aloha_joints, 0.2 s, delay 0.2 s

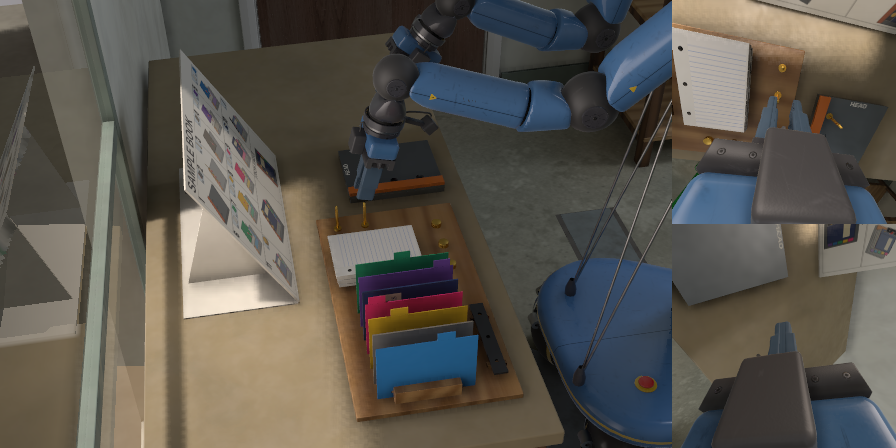R joints -6 7 110 0 -77 -86, 604 -162 109, 64 6 -77, 77 1 64, 0. L joints -10 36 70 -3 -92 10, 688 114 89, 26 0 -97, 0 -100 0, 20. Torso joints 658. Base. Camera 877 1413 1109, -8 -76 -64, -99 14 -5
[-0.183, 0.634, 1.221, -0.047, -1.599, 0.173, 0.22, -0.104, 0.130, 1.918, -0.007, -1.348, -1.495, 0.00, 0.658, 0.000, 0.000, 0.000]

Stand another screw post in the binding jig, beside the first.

[-0.168, 0.633, 1.210, -0.045, -1.585, 0.160, 0.22, -0.104, 0.130, 1.918, -0.007, -1.348, -1.495, 0.00, 0.658, 0.000, 0.000, 0.000]
